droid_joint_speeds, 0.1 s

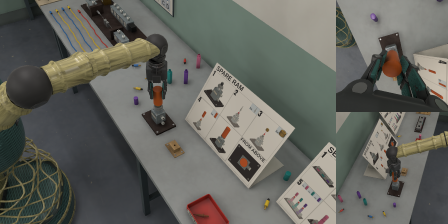R joints 137 16 42 84 141 73 140, 808 -56 182, 0 0 -100, 99 -16 0, 36. Torso joints 407. Base. Camera 702 -1033 1130, 10 67 -74, 99 -15 0

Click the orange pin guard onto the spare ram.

[-0.03, 0.00, -0.02, 0.04, -0.02, -0.06, 0.02, 1.00, 0.000, 0.000, 0.000, 0.00]
